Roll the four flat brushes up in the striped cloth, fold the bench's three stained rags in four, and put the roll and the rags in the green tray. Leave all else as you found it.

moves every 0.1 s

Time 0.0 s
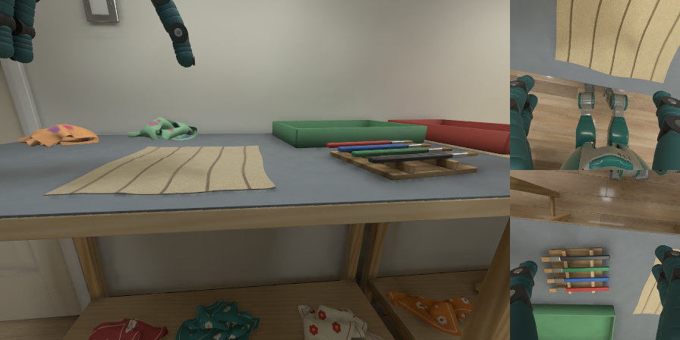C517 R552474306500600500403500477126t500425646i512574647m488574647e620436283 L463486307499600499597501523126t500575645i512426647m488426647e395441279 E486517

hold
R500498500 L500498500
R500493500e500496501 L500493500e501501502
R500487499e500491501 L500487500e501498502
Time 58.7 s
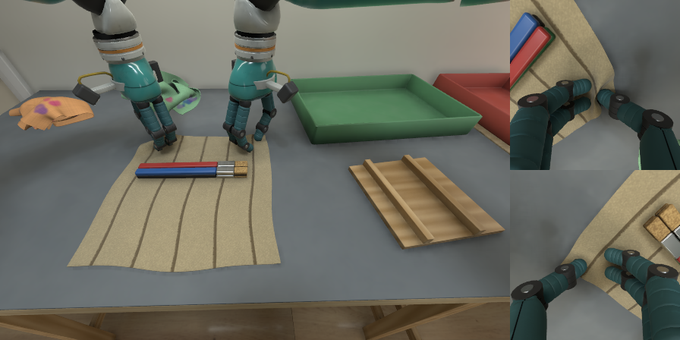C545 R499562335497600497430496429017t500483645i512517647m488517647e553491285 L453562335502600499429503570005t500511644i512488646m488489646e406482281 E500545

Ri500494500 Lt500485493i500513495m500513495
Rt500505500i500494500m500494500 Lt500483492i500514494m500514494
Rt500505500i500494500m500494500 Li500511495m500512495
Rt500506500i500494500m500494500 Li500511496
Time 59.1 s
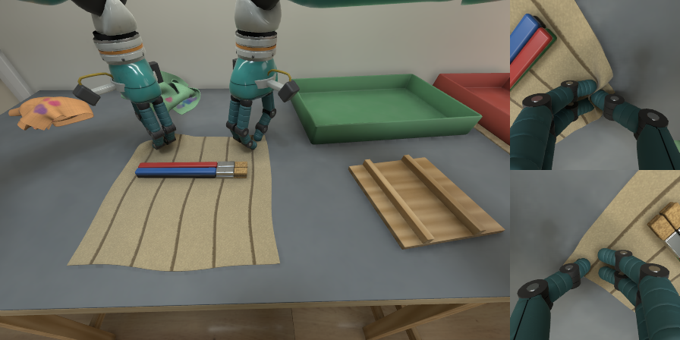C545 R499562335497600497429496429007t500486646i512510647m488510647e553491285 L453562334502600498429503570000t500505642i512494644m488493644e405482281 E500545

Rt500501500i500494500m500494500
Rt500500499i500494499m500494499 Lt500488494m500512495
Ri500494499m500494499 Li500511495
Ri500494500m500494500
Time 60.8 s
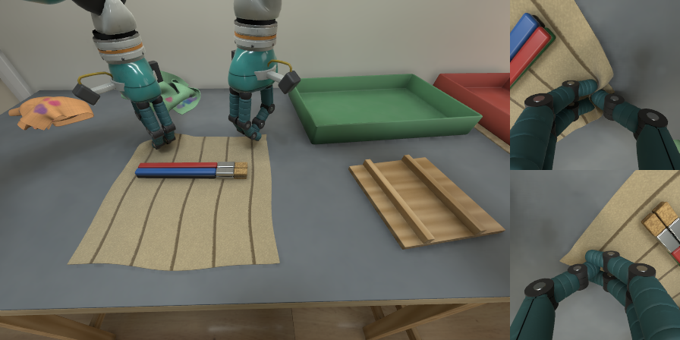C545 R499559335497600497430496429000t500497642i512498644m488497644e554489286 L453562335502600498429503570000t500505642i512494645m488494645e405482281 E500545

R499499499t500475503i500530503m500530503
Rt500469504i500536503m500535503
R499501499t500467504
R499501499i500521500m500522500
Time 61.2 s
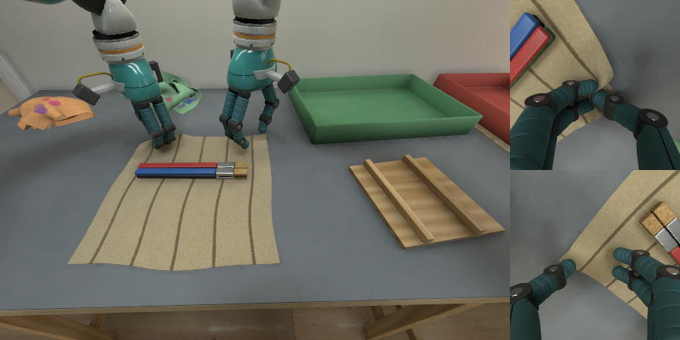C545 R499559335497600497429496429047t500466646i512531647m488530647e554489286 L453562335502600498429503570000t500505642i512494645m488494645e405482281 E500545

Rt500490500
hold
hold
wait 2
R499503499
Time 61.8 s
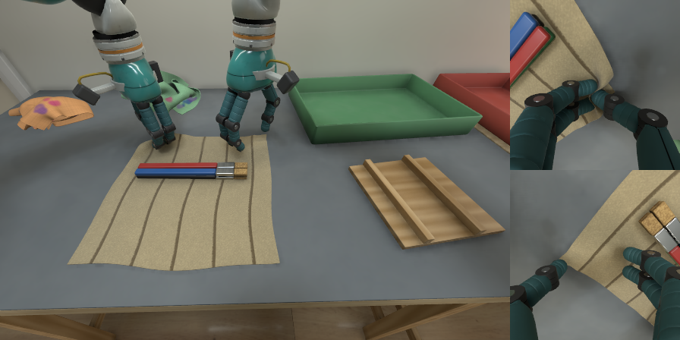C545 R498559334497600497429496429062t500460646i512539647m488539647e554489286 L453562335502600498429503570000t500505642i512494645m488494645e405482281 E500545

R499506498
R499507498
R499506499
R499505500
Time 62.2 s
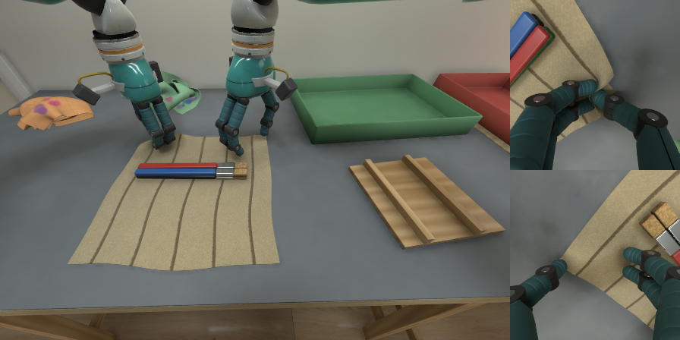C545 R498561334497600497429496429062t500460646i512539647m488539647e554491285 L453562335502600498429503570000t500505642i512494645m488494645e405482281 E500545

R499504500
R500504500
R500504500
hold
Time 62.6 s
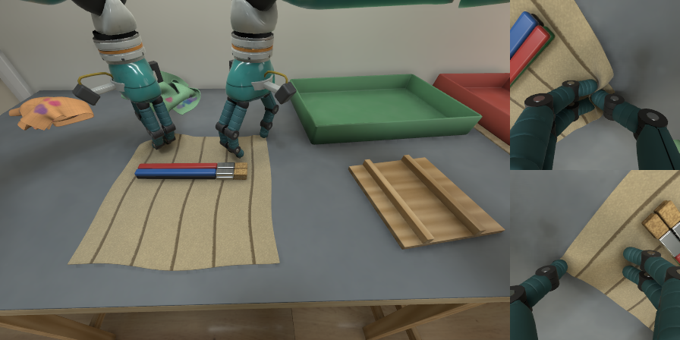C545 R498562334497600497429496429062t500460645i512539647m488539647e553491285 L453562335502600499429503570000t500505642i512494645m488494645e406482281 E500545

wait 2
Rt500501500
Rt500505500i500496500m500496500
Rt500503500i500497500m500497500
Rt500505500i500496500m500496500
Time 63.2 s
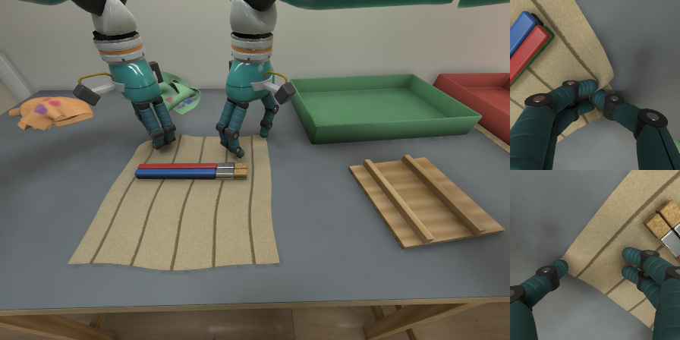C545 R498562334498600498429497429059t500461645i512537647m488537647e553491285 L453562335502600498429503570000t500505642i512494645m488494645e405482281 E500545

Rt500513498i500491498m500491498
Rt500504500i500497500m500497500
Rt500511499i500493499m500493499
Rt500501501i500502501m500502501
Rt500500501i500500501m500500501
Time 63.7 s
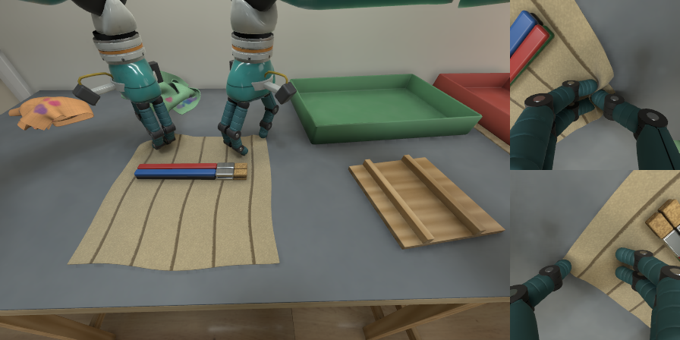C545 R498562334498600498429497429050t500464645i512531646m488531646e553491285 L453562334502600498429503570000t500505642i512494645m488494645e405482281 E500545

Rt500505500i500497500m500497500
Rt500503500i500498500m500498500
Rt500505500m500498500
Rt500505499i500497499m500497499
Rt500513497i500491498m500491498
Rt500506499i500496499m500496499
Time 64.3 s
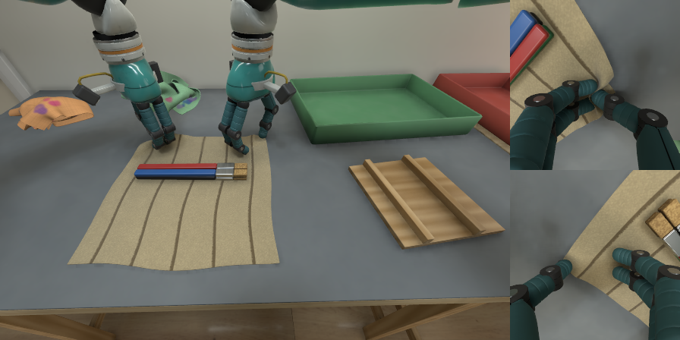C545 R498562334498600498429497429040t500468644i512525645m488525645e553491285 L453562334502600498429503570000t500505642i512494645m488494645e405482281 E500545

Rt500514497i500491498m500491498
Rt500500501i500505501m500505501
Rt500501501i500501501m500501501
Rt500499502i500506502m500505502
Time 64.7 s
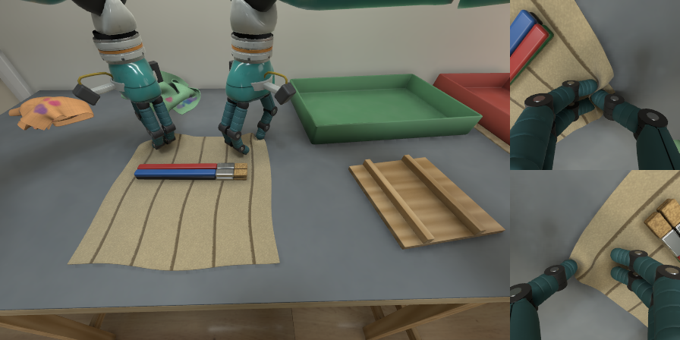C545 R498562334497600497429496429037t500471644i512525646m488526646e553491285 L453562335502600498429503570000t500505642i512494645m488494645e405482281 E500545

Rt500499501i500500501m500500501
Rt500507499i500494499m500494499
Rt500501500i500498500m500498500
Rt500509498i500493498m500493498
Rt500500501i500500501m500501501
Rt500507499i500495499m500495499
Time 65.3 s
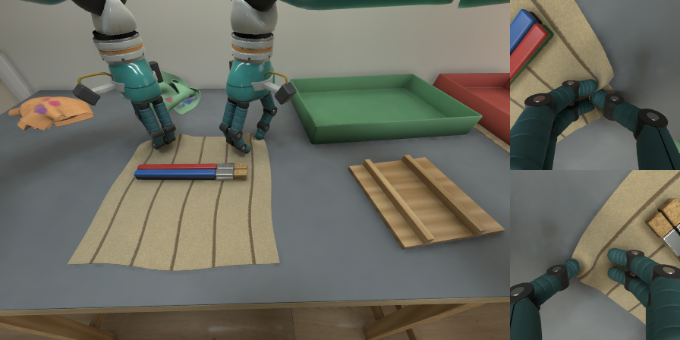C545 R498562334497600498429496429031t500474645i512521646m488522646e553491285 L453562335502600498429503570000t500505642i512494645m488494645e405482281 E500545

Rt500499501i500501501m500501501
Rt500507499i500495499m500495499
Rt500500501i500501501m500501501
Rt500508498i500495499m500495499
Rt500501500i500500501m500500501
Rt500508498i500494499m500494499
Rt500499501i500501501m500501501
Rt500507499i500495499m500495499
Rt500500501i500500501m500500501
Rt500507498i500494498m500495498
Rt500500501i500500501m500501500
Rt500508498i500495498m500495498
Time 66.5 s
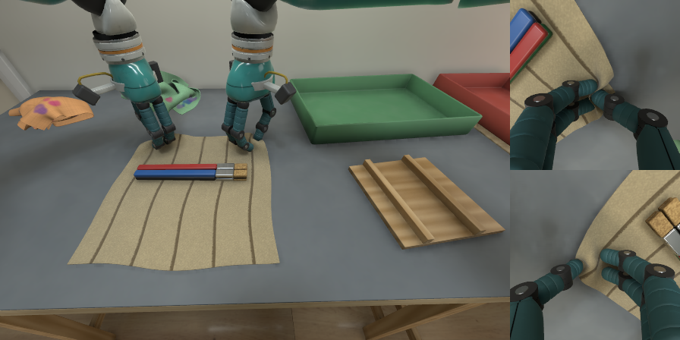C545 R498562334497600498429496429018t500478644i512513645m488514645e553491285 L453562335502600498429503570000t500505642i512494645m488494645e405482281 E500545

Rt500513496i500492497m500491497
Rt500516495i500489496m500489497
Rt500511497i500493498m500492498
Rt500502500i500497500m500497500
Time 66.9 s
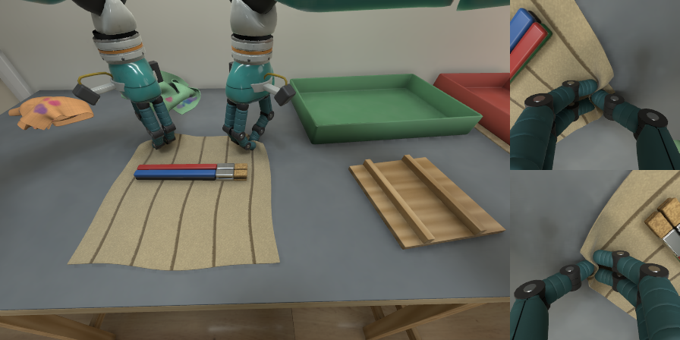C545 R498563334497600497430496429000t500491641i512505643m488506643e553491285 L453562334502600498429503570000t500505642i512494645m488494645e405482281 E500545

Rt500497502i500500501m500500501
Rt500496503i500501502m500501502
Rt500496502i500502502m500502502
Rt500497502
Ri500500501
Ri500500501
Rt500501500i500497499m500497499
Rt500508497i500492497m500492497
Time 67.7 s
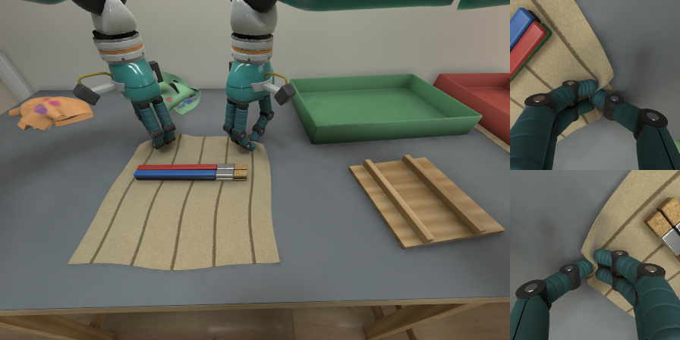C545 R498563334497600497429496429001t500488643i512507646m488507645e553491285 L453562335502600499429503570000t500505642i512494645m488494645e406482281 E500545

Rt500515493i500487494m500486494
Rt500515493i500487494
R500499499501500500500t500514493m500488495 L499498499
R501494499502500500500 L498494498502500500500
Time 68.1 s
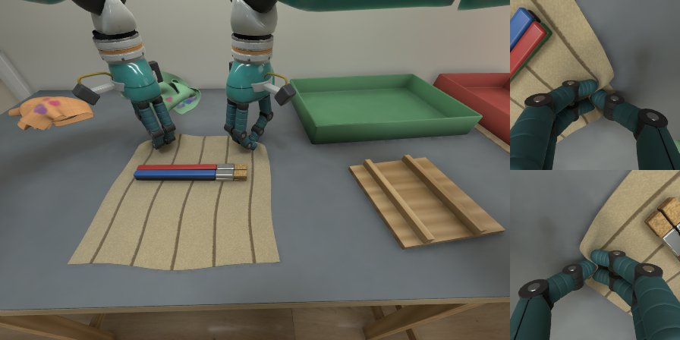C545 R498562334497600497429496429000t500492643i512503645m488504644e554491285 L453562334502600498429503570000t500505642i512494645m488494645e405482281 E500545

R502490499503500500500i500488494 L498491498503500500500
R502489498503500500500t500514493 L498490498503500501500
R502490496504500500500 L497490497505500501500
R503489494507500500500 L496489494508500500500
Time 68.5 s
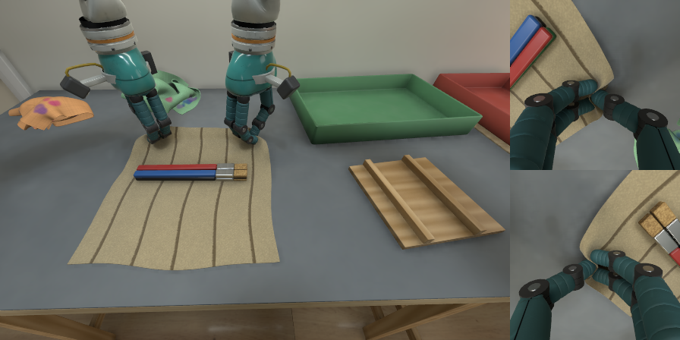C545 R498558333497600503430500429000t500492643i512503645m488503645e559490286 L452557333502600504429498571000t500505642i512494645m488494645e401479279 E500545

R503488491510500500500 L496489491509500500500
R504488489510500500500m500488494 L496489489510499500500
R504490489510500500500t500514493i500487494 L495490489510499501500m500513494
R504493489509500499500 L495492489509500501500
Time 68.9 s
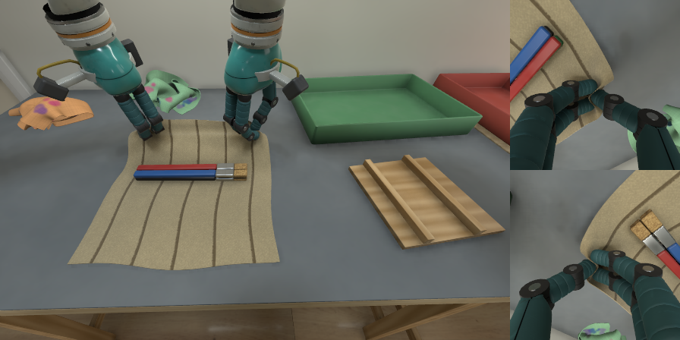C545 R499552329496598518430510429000t500492643i512504645m488504645e568490285 L451552329502598519429488569000t500505642i512494645m488493645e393475275 E500545

R504495489509501499500 L495494489509500501500t500487493
R504495489509501500500m500487494 L495495489509499501500
R505495489509501500500 L495495489509499501500
R505495489509501499500e510497499 L495495488509499501500t500487493
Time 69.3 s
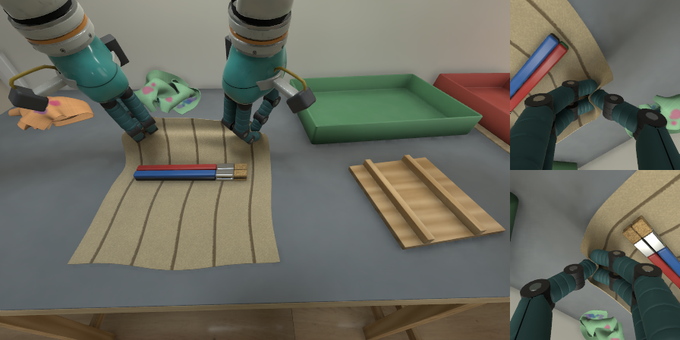C545 R499550324496595532430520432000t500492643i512504645m488504645e573491284 L451549325502594533429478567000t500505642i512494645m488493645e387474270 E500545

R505496489508501499500t500514493 L495496488509499501500i500513494
R504498489508500499500 L495499488509499501500
R504500488508501499500 L495501488508499501500t500487493
R504500488508501499500t500514492i500486493m500486493 L495500488508499501500
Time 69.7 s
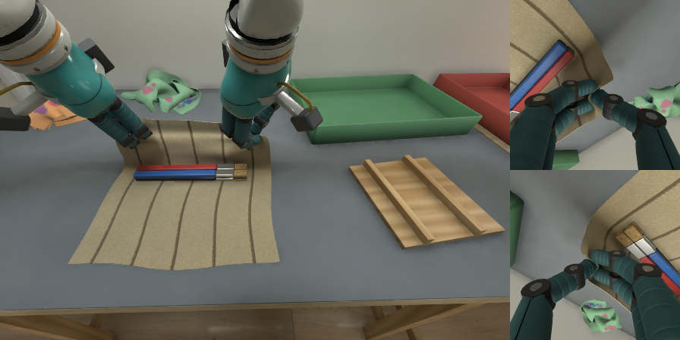C545 R499548320495590544430528435000t500493643i512504645m488505645e576491284 L451548320503589545429470564000t500504642i512494645m488493645e383475266 E500545

R504500489508501499500 L495500488508499501500e493502492
R505501489508501499500 L495501488508499501500e494503493
R504502488509501499500 L495503487509499501500m500515494
R504506486510501499500 L495506485510499501500
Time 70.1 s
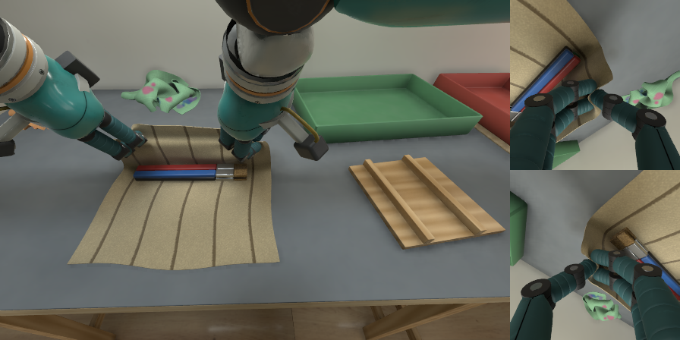C545 R499547314495584555430536439000t500493643i512504645m488505645e576493282 L451547315503583556429462560000t500504642i512494645m488492646e380477263 E500545

R504508484510501499500 L495508484510499501500t500487493
R504509484510501499500 L496508486508498501500e498513492
R504508488509501500500 L496506492505498501500m500516493e500505497
R504505494 Lt500486492i500514493
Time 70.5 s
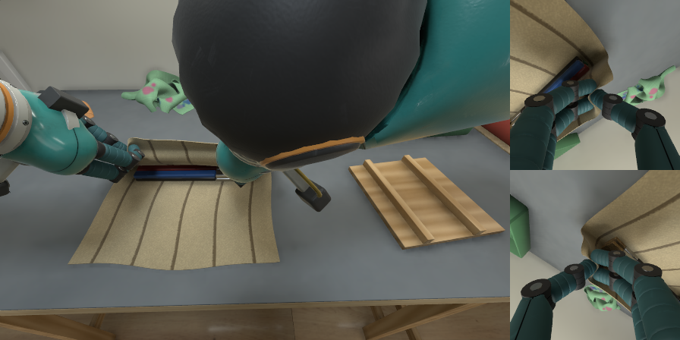C545 R499550308495574567430545445000t500493643i512504645m488505645e576498280 L451549309503575566429455554000t500504643i512493646m488492646e379482260 E500545

hold
hold
hold
hold
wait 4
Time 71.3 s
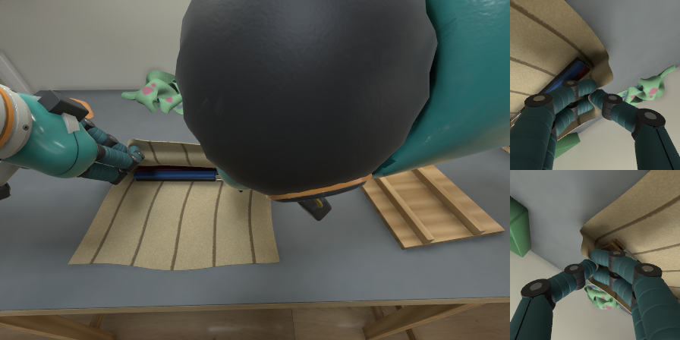C545 R499551308495574567430545445000t500493643i512504645m488505645e576499280 L451550309503575566429455554000t500504643i512493645m488492646e379482260 E500545

R504504498497502498500 L494505497498499502500
R505506496495502498500 L493508494495499502500
R506507496494502498500 L493510492494498502500
R507508496494502498500 L492510493494498502500
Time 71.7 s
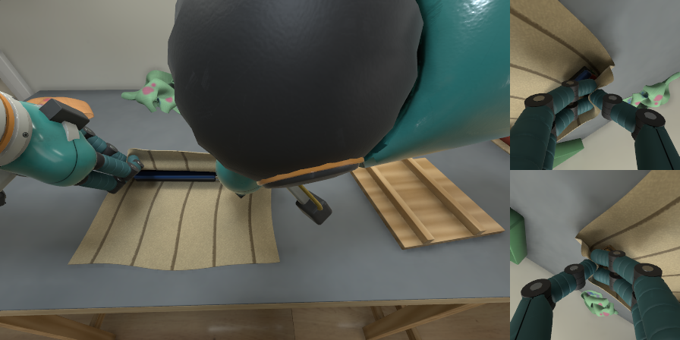C545 R499553306496578562430542443000t500493643i512504645m488505645e575499280 L451552306502579561429458557000t500504643i512493646m488492646e379482260 E500545

R507509496496502498500t500514492 L492510494
R506509496497501498500m500485493 L493510496498498502500
R506509497497501498500 L493510496498498502500i500515493m500517492
R506509497 L493510496
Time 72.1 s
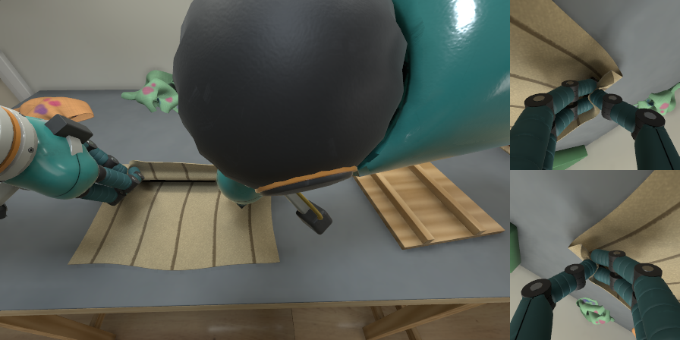C545 R500556304497581558430540441000t500493643i512504645m488506646e575500279 L451556304502581558429460558000t500503643i512493646m488491647e379484260 E500545

R506509497498502499500 L493510496
R506509497497502499500 L493509497499499501500
R506506499 L493506498
R506504500499501498500
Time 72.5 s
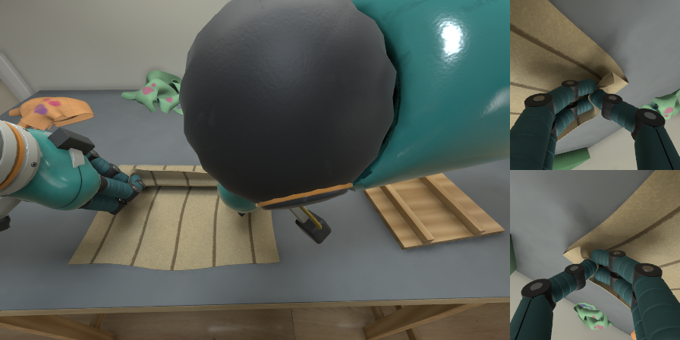C545 R500558302497583556429538440000t500493643i512504645m488506646e576502278 L451558303503582558430461559000t500503643i512493646m488491647e379486259 E500545

hold
hold
L493502501
L493502501499498502500
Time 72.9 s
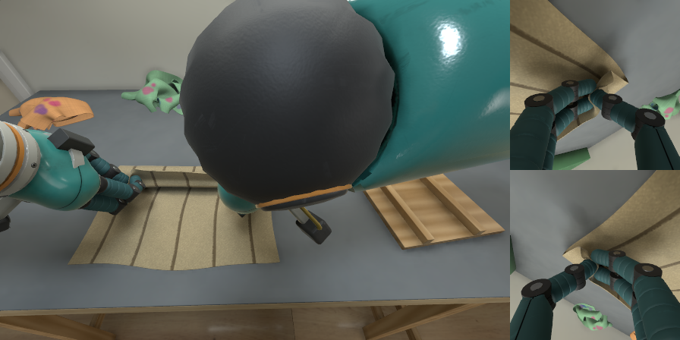C545 R500559302497583556430538440000t500493643i512504645m488506646e575502278 L451558303503582558430461559000t500503643i512493646m488491647e379486259 E500545

R506502499497501498500 L493502498497498502500
R506503497495501498500 L493503496495498502500
R506502498496502499500t500508495i500492496m500490495 L493503497496498502500t500493495i500509495m500511494
R506502500498502499500t500497500i500505500m500503499 Lt500506500i500497499m500499498
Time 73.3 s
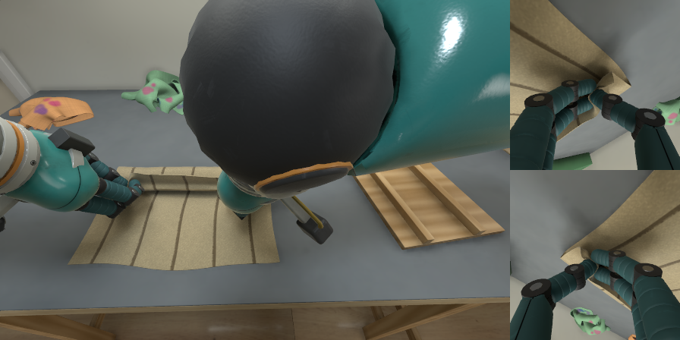C545 R500559301497585552430535438000t500493643i512505645m488507646e576502278 L451559301502584554429463560000t500504642i512493646m488491646e379485259 E500545

Rt500487502i500514501m500513500 Lt500516503i500488501m500490500
Rt500484503i500515501m500514500 L495501501499499501500t500518503i500487501m500489500
Rt500487503m500513501 Lt500515503i500488502
Ri500506501m500506501 Lt500506501i500494501
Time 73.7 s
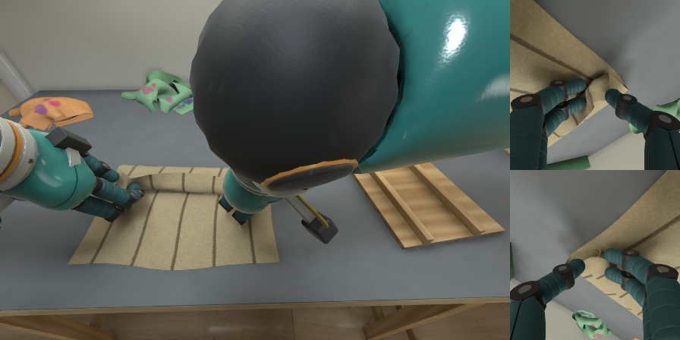C545 R501559301498586552429536439023t500479645i512519647m488519646e576501278 L449559301500585553429463560023t500521645i512481647m488481646e379484259 E500545

R499500500t500499500i500502500 Li500498500
Rt500497500i500503500m500503500 Lt500503500i500497500m500497500
R501497498498500500500m500503500 L499498498498500500500e500494503
R502495496496500500500i500503500 L498495496496500500500t500502500
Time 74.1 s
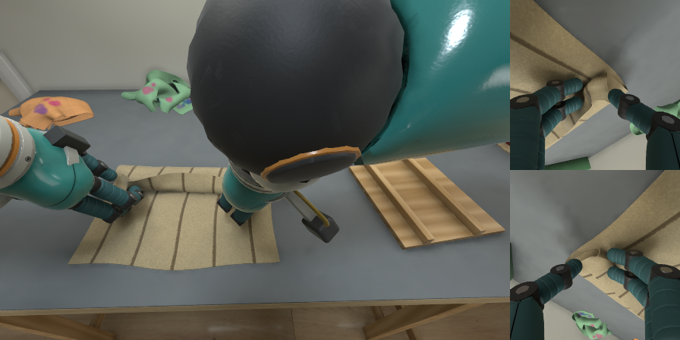C545 R501558301498587550429534438028t500477645i512522647m488522646e576501278 L449558301500586551429464561029t500524645i512478647m488478646e379483260 E500545

R502494496495500500500 L498493496495500500500
R502493497495500500500 L498494496495500500500
R502494496494500499500 L498494497495500500500
R502494496494500499500t500497500i500503500m500503500 L498493497494500500500t500503500i500496500m500496500
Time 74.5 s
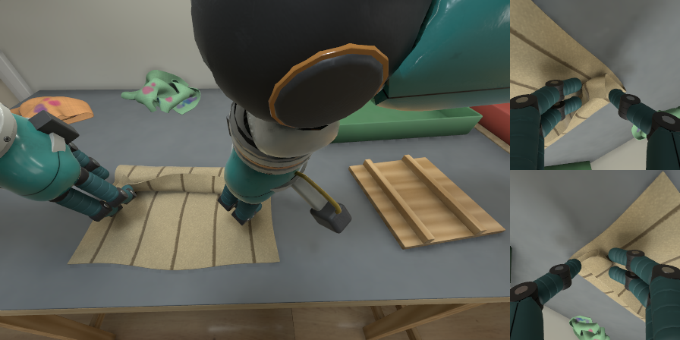C545 R502556299499591542430529435030t500476645i512523647m488523647e578499279 L448555299500590544429469563029t500524645i512477647m488477646e378479260 E500545

R501489500493500500500t500493500i500507500m500507500 L499490499492500500500t500507500i500493500m500493500
R500485502490500500500 L500486502490500500500
R499484504489500500500 L501484504488500500500
R499485504489499499500i500503500m500503500 L502485504488501500500t500503500i500497500m500497500
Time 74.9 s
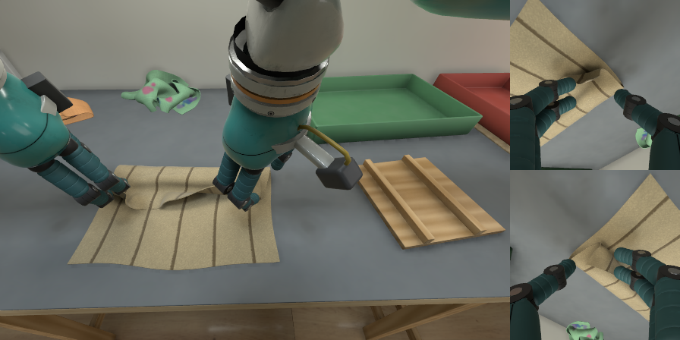C545 R502550299499596529430520432043t500469645i512529647m488529647e578495281 L448550299500595530429479567042t500531645i512471647m488471646e378473262 E500545

R495489506491493498500t500497500i500503500m500503500 L504490506491506501500t500503500i500497500m500497500
R491496508493487498500 L506496508493513502500e508490510
R490500509495484498500 L508499509494517502500
R490500510496483497500 L508500509495517502500
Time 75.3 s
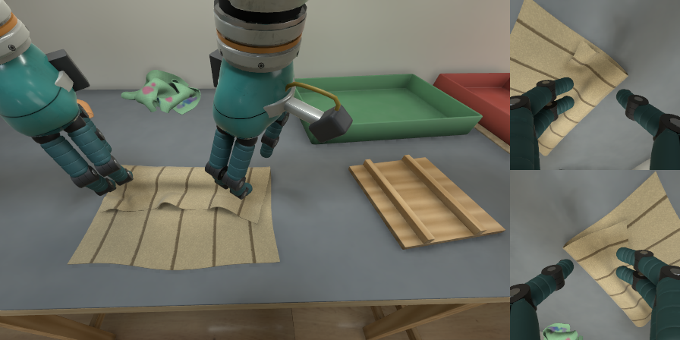C545 R499548302497598519445514418048t500467645i512532647m488532647e575491283 L451548303502598519445485582047t500533645i512468647m488469646e382468266 E500545

R489500510495483497500 L508500509495517503500
R489500509495483497500 L508500509495517503500
R490499509496483497500 L508500509495517503500
R489500509496483497500 L508500510495517503500
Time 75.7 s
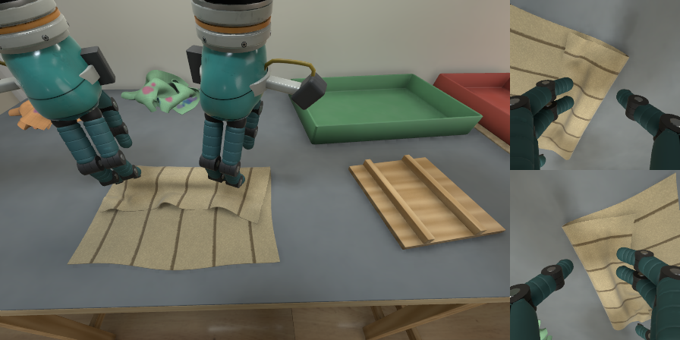C545 R494548306498599511469510405048t500467645i512532647m488532647e569488286 L454548306502599511468490594047t500533645i512468647m488468646e386468271 E500545

R489500510495483497500 L507500510495517502500
R489500510495483498500 L507500509495517502500
R490499510496483498500 L508500509495517503500
R490500509496484497500 L508500509495516503500
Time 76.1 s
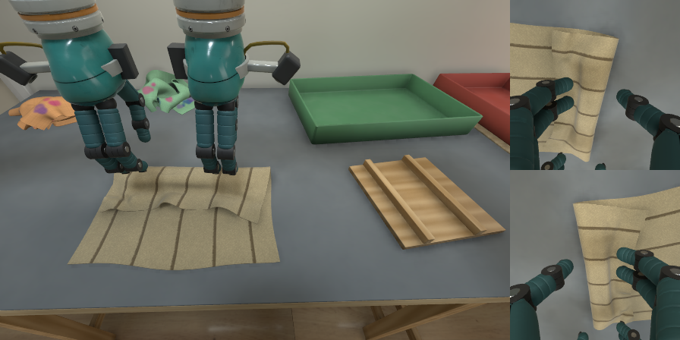C545 R489548310500600503494503400048t500467645i512532647m488532647e562485287 L458548310500600503494497600047t500533645i512468647m488468646e393468275 E500545

R494500506497490498500 L505499506497510502500
R498500502 L501500501
hold
L500500500500500499500
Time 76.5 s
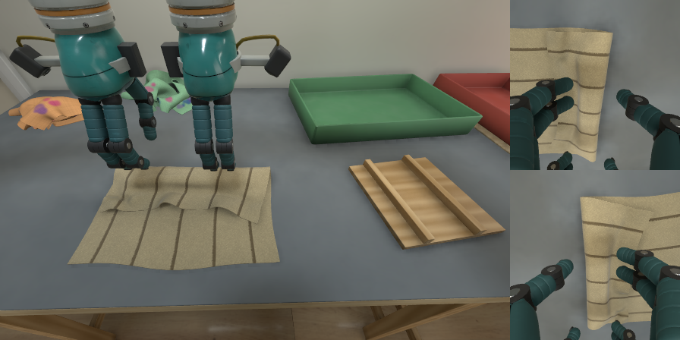C545 R488548311501600501500501400048t500467645i512532647m488532647e558484288 L458548311499600501500499600047t500533645i512468647m488468646e395468277 E500545

hold
L500500500500500500500
hold
B498504500
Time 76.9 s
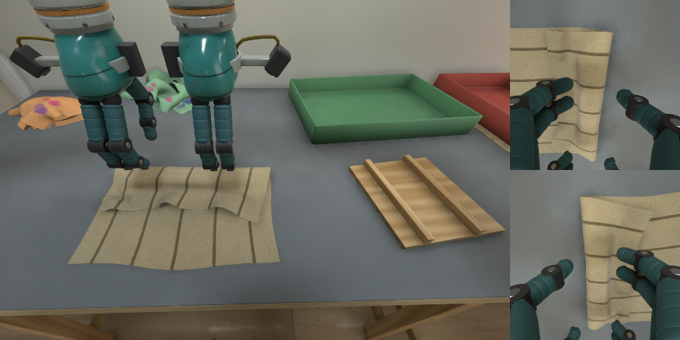C545 R488548311501600501500501400048t500467645i512532647m488532647e559484288 L458548311499600501500499600047t500533645i512468647m488468646e395468277 E500545

B494510500
B489518500
B485525500
B482529500
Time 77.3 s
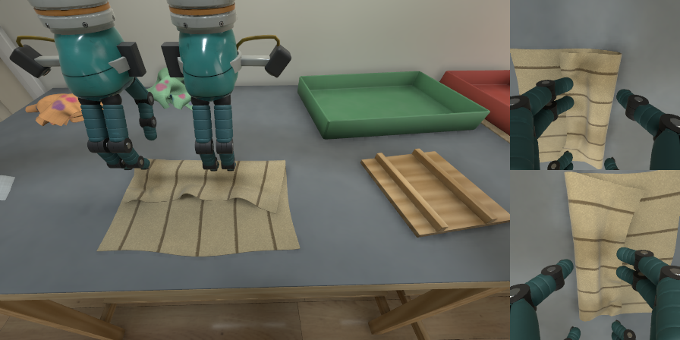C545 R488548311501600501500501400048t500467645i512532647m488532647e560484289 L458548311499600501500499600047t500533645i512468647m488468646e397468278 E500545

B481531500
B482531500
R500500500 B484528500
B487523500
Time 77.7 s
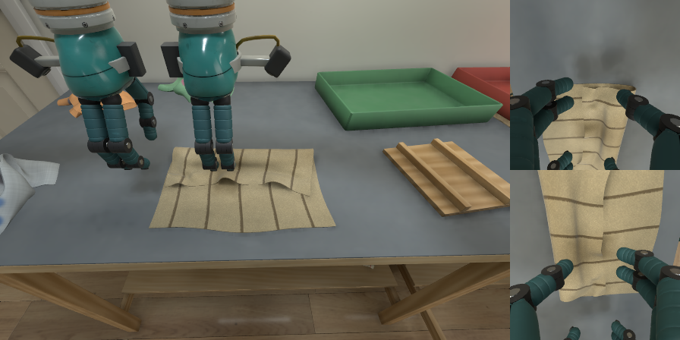C545 R488548311501600501500501400048t500467645i512532647m488532647e560484289 L458548311499600501500499600047t500533645i512468647m488468646e397468278 E500545

B490516500
B495508500
hold
hold
